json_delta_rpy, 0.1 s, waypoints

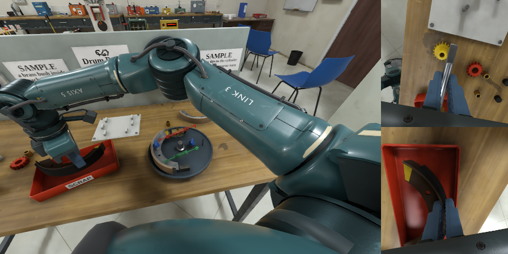R 467 128 78, 0 1 -100, -97 -26 0, 6. L 544 392 154, 0 0 -100, 96 -30 0, 10. Base. Head -29 43. Camera 102 -40 436, 65 -35 -68, -48 -88 0

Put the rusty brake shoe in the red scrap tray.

{"right": {"position": {"x": 1.8, "y": 1.1, "z": -32.8}, "rotation": {"roll": -0.1, "pitch": -0.1, "yaw": 0.3}, "grip": 0.00}, "left": {"position": {"x": -0.2, "y": 0.3, "z": 0.1}, "rotation": {"roll": -0.4, "pitch": 0.3, "yaw": 0.4}, "grip": 0.00}, "base": {"forward": -0.3, "left": -0.3, "turn_left": 0.0}, "head": {"pan": 0.1, "tilt": 0.0}}
